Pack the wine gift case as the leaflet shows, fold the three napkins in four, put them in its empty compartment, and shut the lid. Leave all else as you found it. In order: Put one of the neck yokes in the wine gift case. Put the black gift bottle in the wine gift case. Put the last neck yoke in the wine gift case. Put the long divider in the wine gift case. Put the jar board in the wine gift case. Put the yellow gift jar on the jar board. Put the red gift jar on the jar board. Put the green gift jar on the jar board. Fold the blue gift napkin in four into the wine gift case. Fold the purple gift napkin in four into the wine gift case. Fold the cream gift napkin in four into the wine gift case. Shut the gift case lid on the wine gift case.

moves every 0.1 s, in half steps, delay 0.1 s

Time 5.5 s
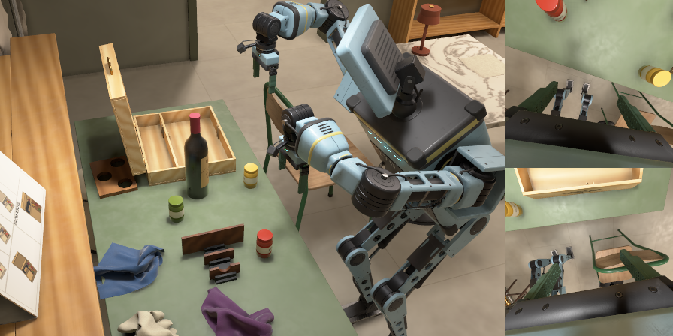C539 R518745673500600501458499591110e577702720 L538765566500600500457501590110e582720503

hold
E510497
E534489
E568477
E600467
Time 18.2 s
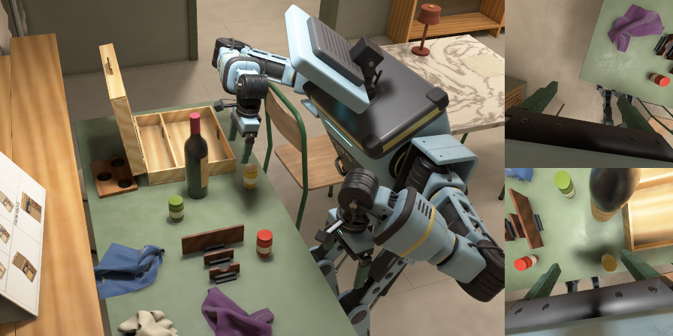C539 R496752585481598493467500594110e487712662 L557733454500600500457500590110e624712435

hold
hold
hold
R504502480500500502495
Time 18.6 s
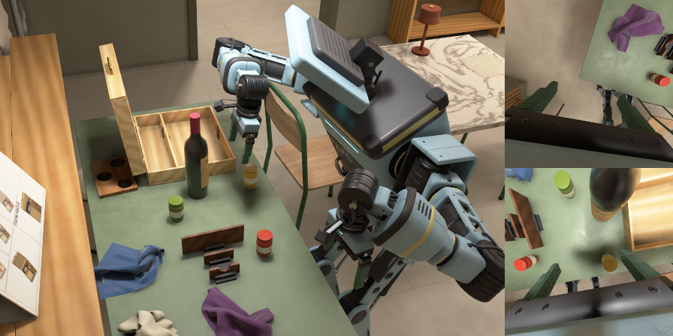C539 R496752585481598493467500594110e487712662 L557732454500600500457500590110e624712435

R508506458500500504484
R511508438500500504500
R513510424498500504473
R517510416498500504500
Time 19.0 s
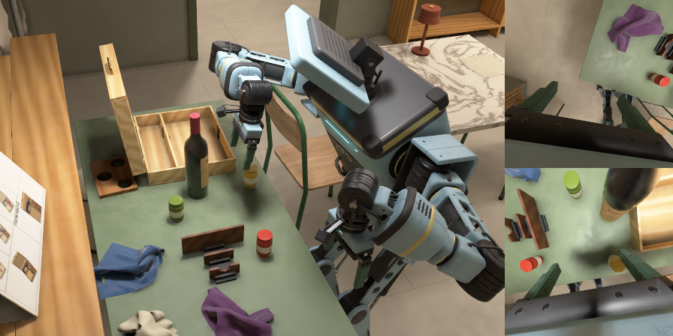C539 R498754574478597493467499595103e483711647 L557732454500600500457500590110e624712435

R517510412498500506476
R517510408498500506500
R517512410496500506492e503492410
R513518412496500506500
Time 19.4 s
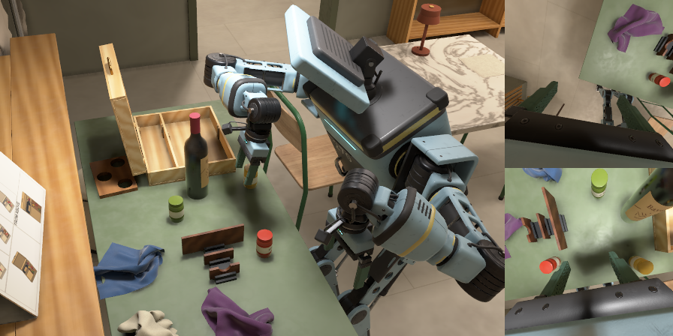C539 R501756555474596492468499595065e482711625 L557732454500600500457500590110e623712435

R507522414498500504494
R503532414498500502500
R497540418498500504494
R493542420
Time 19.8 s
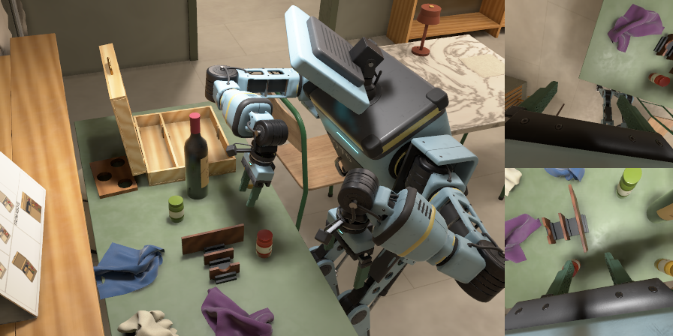C539 R503762536471595491468499595052e485714608 L557732454500600500457500590110e623712435

R493542418498498504494
R493542418
R495542420496500502496e529518440
R495536430496500502500
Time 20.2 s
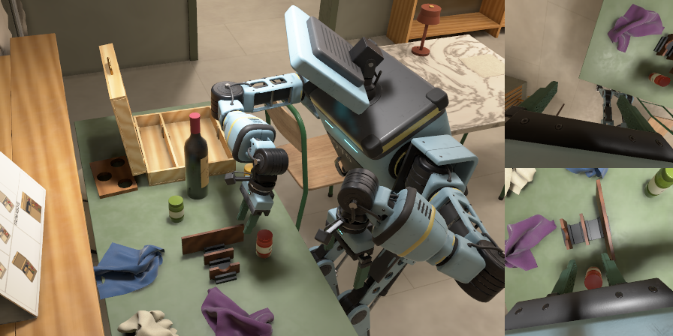C539 R501771518469595490468499595042e491719593 L557732454500600500457500590110e623712435

R495532442498500504500
R494524456
R496516468
R498508484
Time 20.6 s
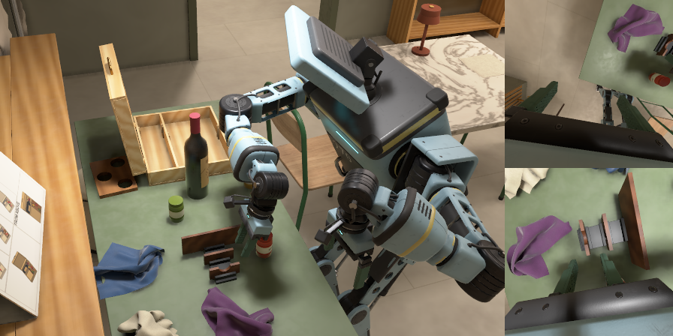C539 R500777506467594490468499595042e496722584 L557733454500600500457500590110e623712435

R498504496498500500497
R498500500498500500497
hold
hold
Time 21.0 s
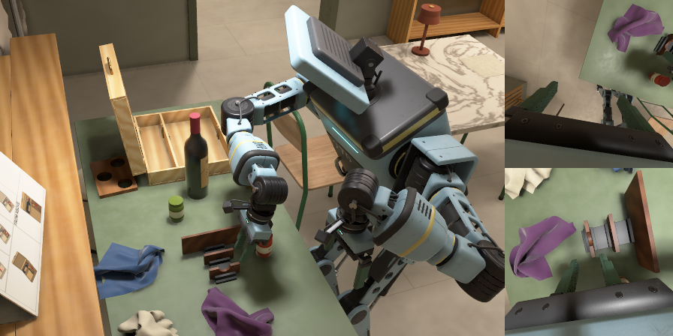C539 R500778504467594489468500595039e496722584 L557732454500600500457500590110e623712435

hold
R490506500
R480514498
R468524494
R460528492500500500497
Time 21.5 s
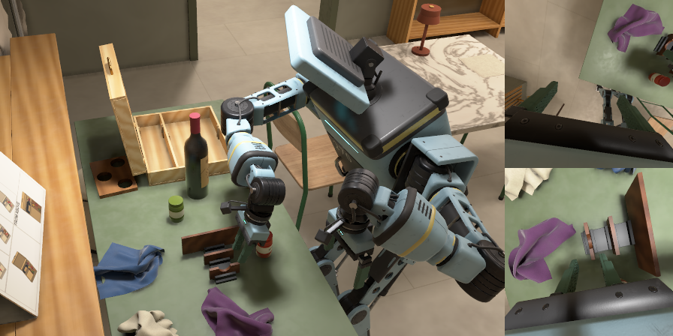C539 R497780504467594489468500595039e496724585 L557732454500600500457500590110e623712435

R458530492
R460530492
R470524494500502502500e504506496
R482514496
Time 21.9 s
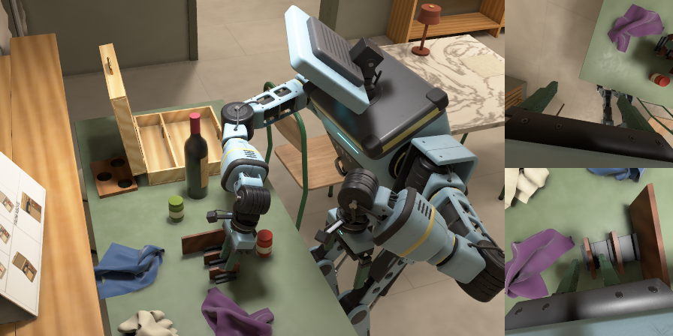C539 R488787502468594489468500595036e497727584 L557732454500600500457500590110e623712435

R492504498
hold
hold
hold
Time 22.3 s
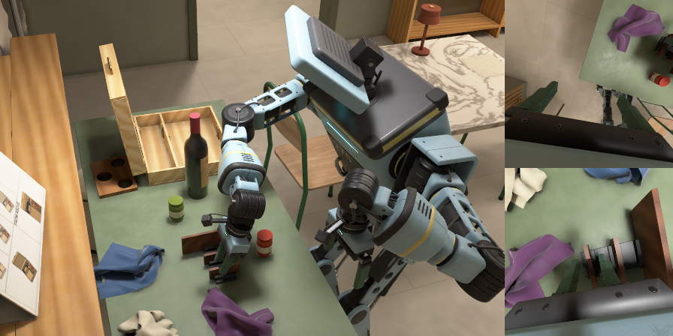C539 R486788502467594489469500595036e497727584 L557732454500600500457500590110e623712435

R498506500500500500497
R494514498500500500490
R490522496500498500500
R488524494
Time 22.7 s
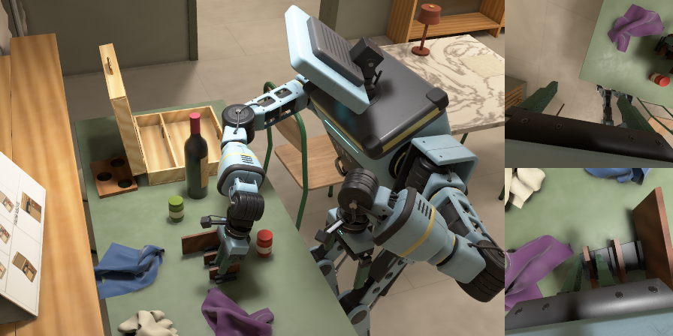C539 R485791502467594489468499595026e497729584 L557732454500600500457500590110e623712435

R490520496
R494512498
hold
R500502498500500500497
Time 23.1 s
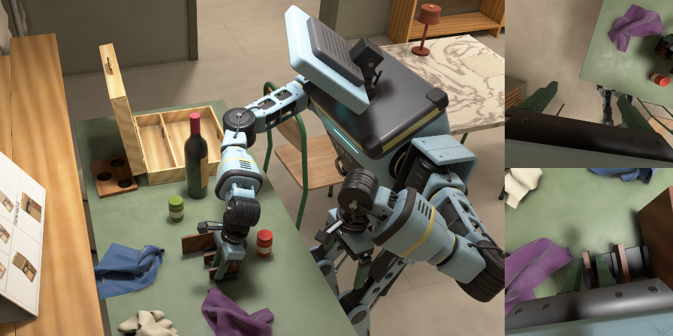C539 R483794501467594489468500595026e498731583 L557732454500600500457500590110e623712435

hold
hold
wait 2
R500500500498500498476
R500498500
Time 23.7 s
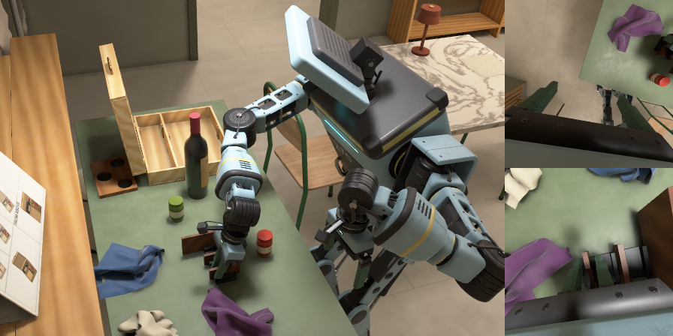C539 R483793501467594489468499595016e498731583 L557732454500600500457500590110e623712435

R500500500500500500500
R500500500
hold
hold
R498492500
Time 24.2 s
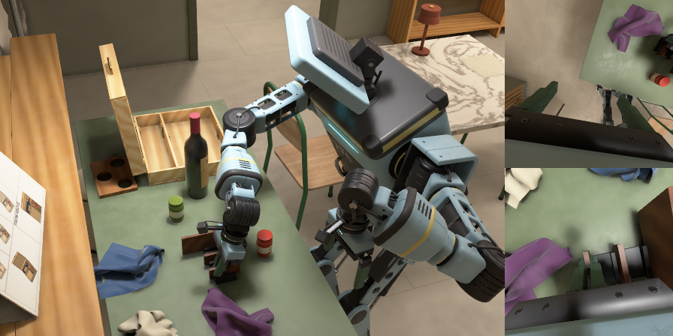C539 R483793501467594489468500595007e498731583 L557732454500600500457500590110e623712435

R498484500
R500476500
R502472500
R500468500
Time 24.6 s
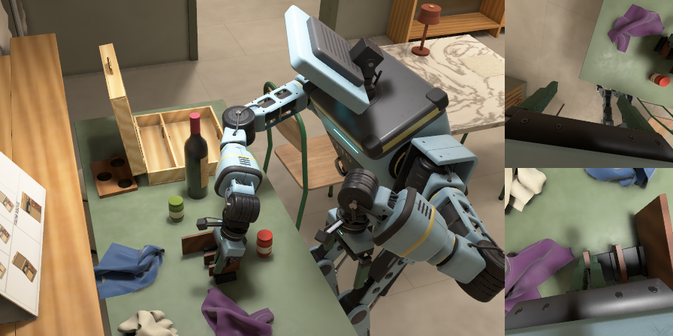C539 R483789501467594489468500595007e498729583 L557732454500600500457500590110e623712435

R500468500
R500476500
R500486500
Re500488498
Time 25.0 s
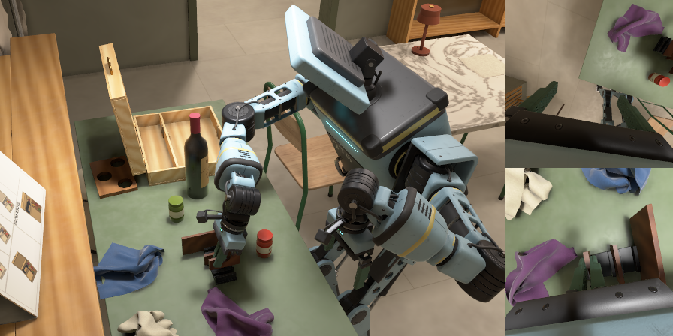C539 R483783501467594489468500595007e497726584 L557732454500600500457500590110e623712435

R500498500
hold
hold
R512488510
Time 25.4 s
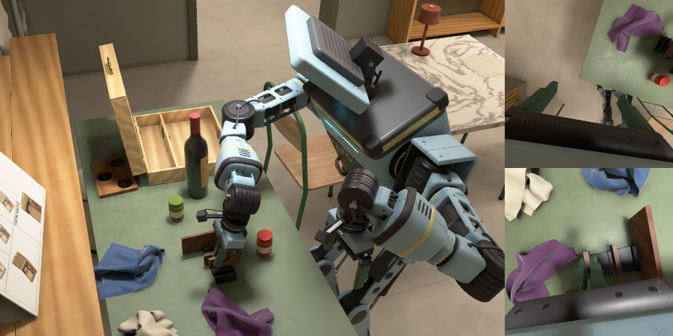C539 R483783501467594489468500595007e497725584 L557733454500600500457500590110e624712435

R526472520
R536458532
R544452542
R544452552
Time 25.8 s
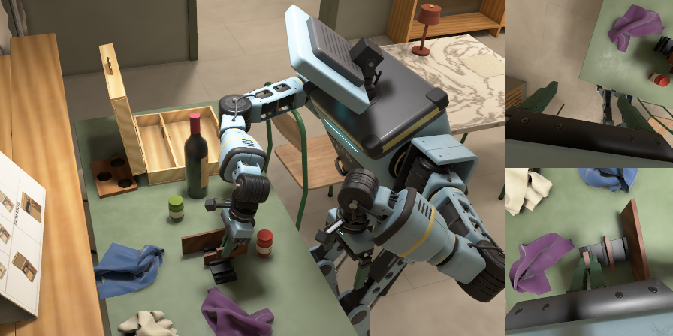C539 R491775507467594488468500595007e493720589 L557732454500600500457500590110e624712435

R539454562502500498500
R529460572502500496500e474470554
R521468580504500496500e473476560
R515472586504500496500e473482568
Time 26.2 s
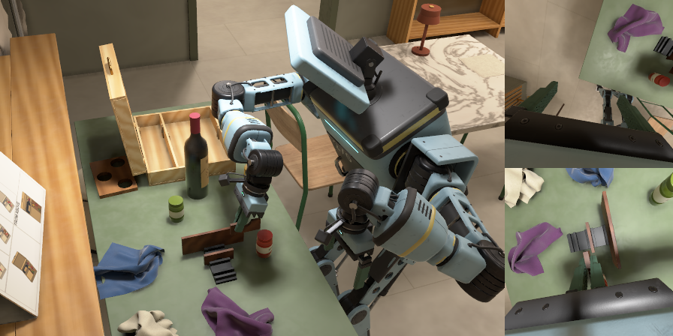C539 R498766523468594489468500595007e488715601 L557732454500600500457500590110e624712435

R511474588504500494500
R511472590
R509474588502500496500
R505478590502502494500
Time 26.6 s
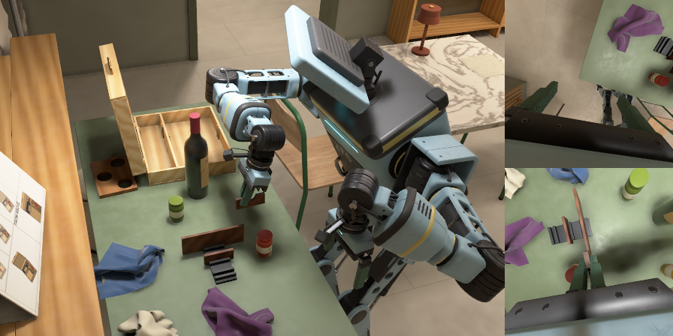C539 R501760542471595490467500595007e483713617 L557732454500600500457500590110e624712435

R501482590504502494500
R495488590504500496500e493492588
R487492592502500496500
R481496592502500496500
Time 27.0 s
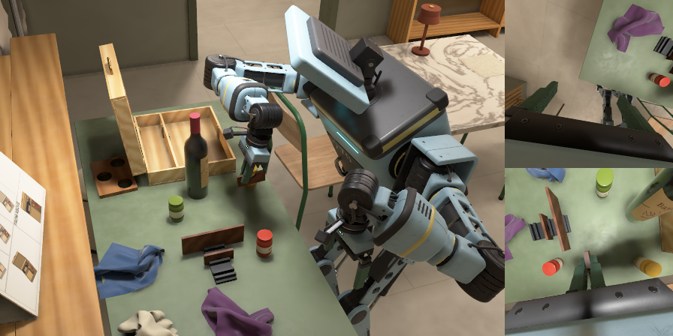C539 R500757562474596491468500595007e482712636 L557733454500600500457500590110e623712435

R479498590502502496500
R477500590502502496500
R475500590
R475502590502500498500e537502602
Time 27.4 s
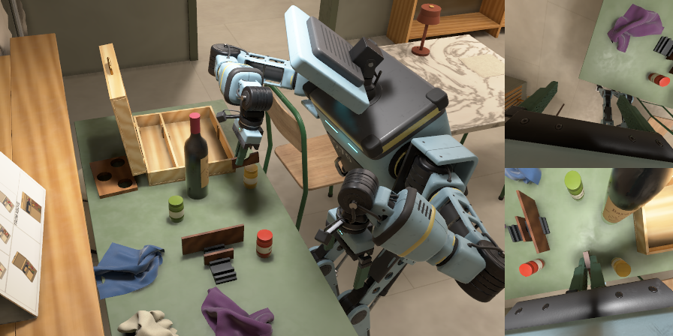C539 R495757582477597492468500595007e486714660 L557732454500600500457500590110e623712435

R477502588502500496500
R473500588502500496500
R471502588
R463500584
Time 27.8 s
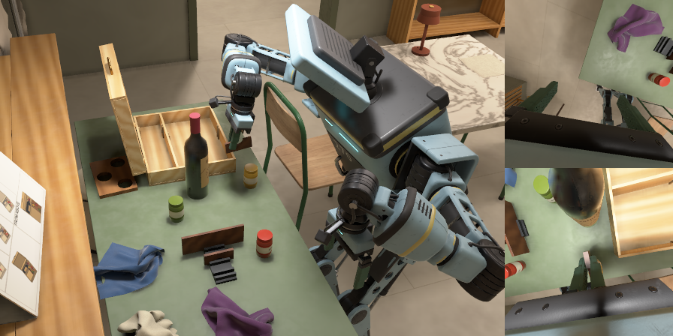C539 R490757601479598493468500595007e497716682 L557733454500600500457500590110e624711435

R457502582500502502500
R453502580500502504500
R449502576500502504500
R447504576500502504500
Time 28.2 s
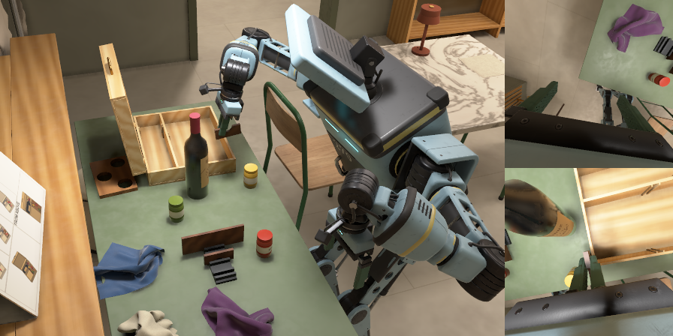C539 R480758619478597493469500595007e512717697 L557732454500600500457500590110e624711435

R445504576
R445504578500502504500
R445504576498502506500
R441506571
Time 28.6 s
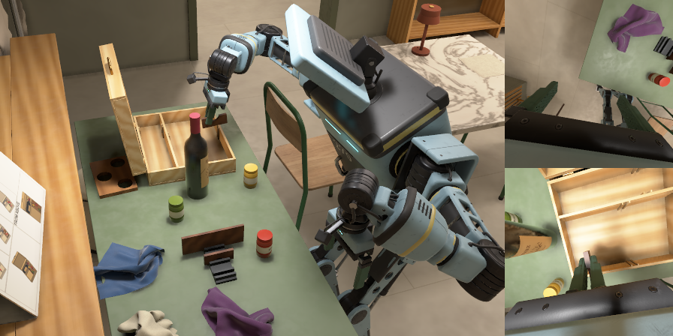C539 R468759636475597492470500595007e523718705 L557732454500600500457500590110e624711435

R439508563500500504500e520506512
R432510555500500506500e506508504
R426514547
R422518539500502504500
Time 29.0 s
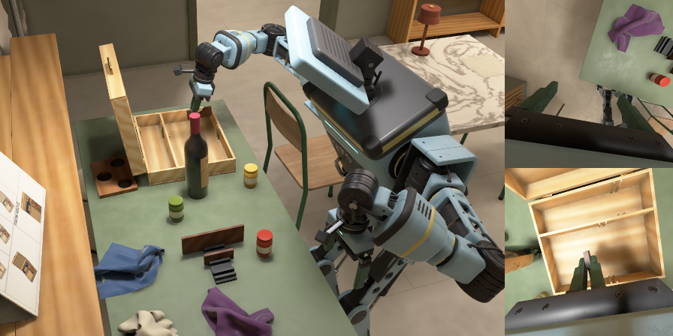C539 R453761649473596491470500595007e524719705 L557732454500600500457500590110e623712435

R418522533498502506500
R414522529
R414522529500500504500
R414522529500500506500e458500474
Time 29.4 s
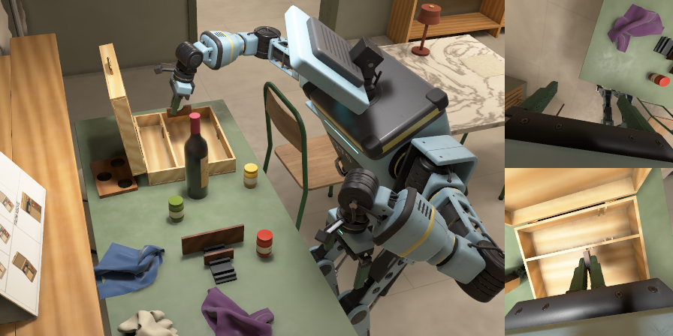C539 R435766657471595491470500596007e517720701 L557732454500600500457500590110e623712435

R416522527e460498470
R426518523498500504500
R436518519500500504500
R452512516
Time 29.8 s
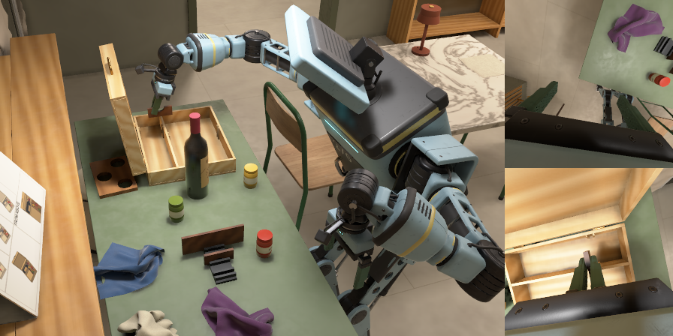C539 R419770663468594490470500595007e509721694 L557733454500600500457500590110e624712435

R466508510500502502500
R482504504
R494502500500500502500
R500500498
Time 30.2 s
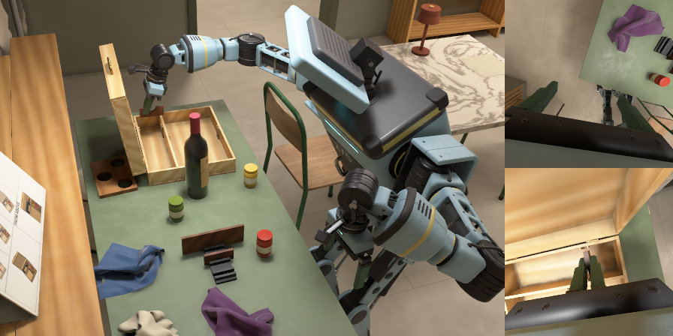C539 R414772664467594490471500596007e506721692 L557732454500600500457500590110e624712435

hold
R500500498
R498506496
R494512492
R492518488
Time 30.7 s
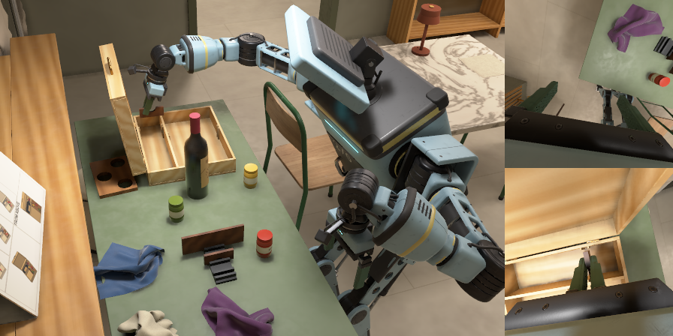C539 R414773664467594490471500596007e505722691 L557732454500600500457500590110e624712435

R490524486500498500500
R492528488
R496530492
R498524498
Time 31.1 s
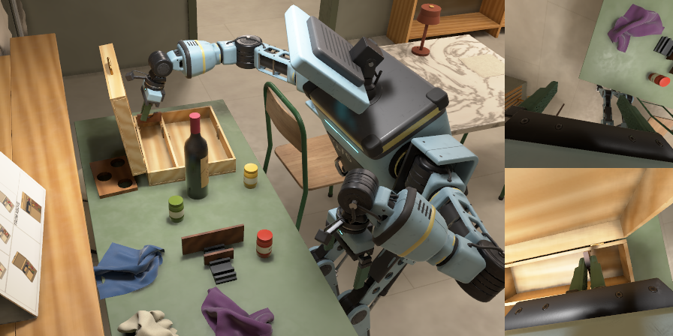C539 R412778661467594490470500595007e504723689 L557732454500600500457500590110e624712435

R500514500
R500506500
R500502500
hold
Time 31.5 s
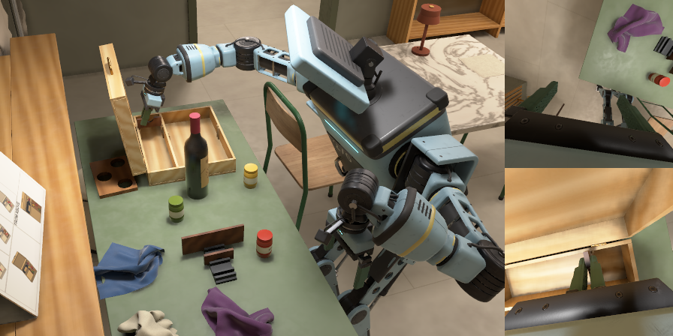C539 R412781661467594490470500595007e503724689 L557732454500600500457500590110e624712435

hold
R504498500
R506498500
R504500502
R502502500
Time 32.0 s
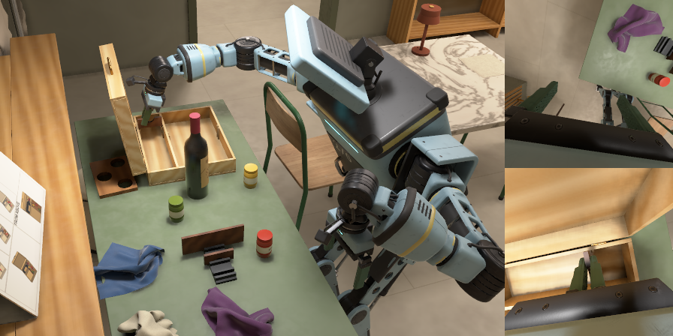C539 R412781661467594490470500595007e504724690 L557732454500600500457500590110e624712435

R500504500
R500506500
R500508500
R500508500
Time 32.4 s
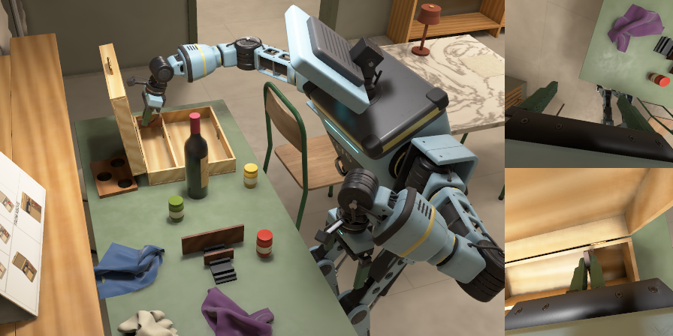C539 R413782661467594490470500595007e504724690 L557732454500600500457500590110e624712435

hold
hold
hold
R500506500
R500512500
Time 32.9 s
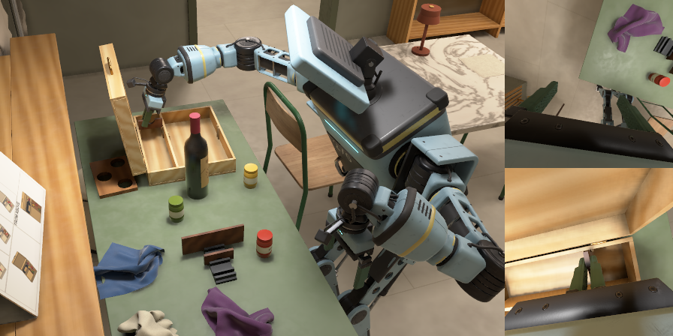C539 R413783661467594490470500595007e504724689 L557732454500600500457500590110e624712435

R500516500
R500518500
R500522500
R500524500
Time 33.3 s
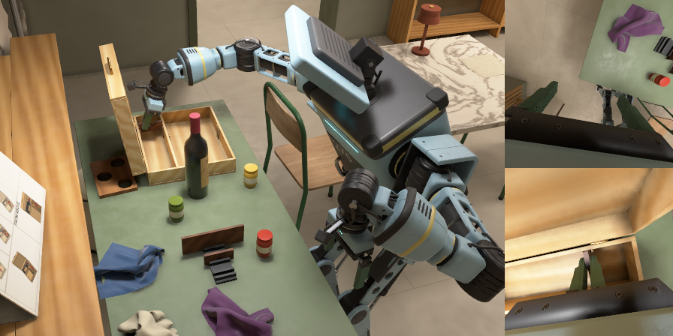C539 R413786661467594490470500595007e504726689 L557732454500600500457500590110e624712435

R500524500
R500522500
R502520500
R500516500
